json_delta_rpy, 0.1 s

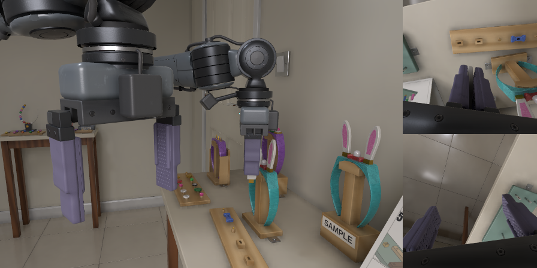R 532 25 259, 0 0 -100, 0 100 0, 94. L 471 335 200, 1 0 -100, -62 78 0, 10. Base. Camera 775 -109 366, -70 69 -18, 71 71 0

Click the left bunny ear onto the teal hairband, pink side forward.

{"left": {"position": {"x": -4.0, "y": 5.6, "z": 6.0}, "rotation": {"roll": -0.2, "pitch": 0.1, "yaw": 7.9}, "grip": 0.00}}
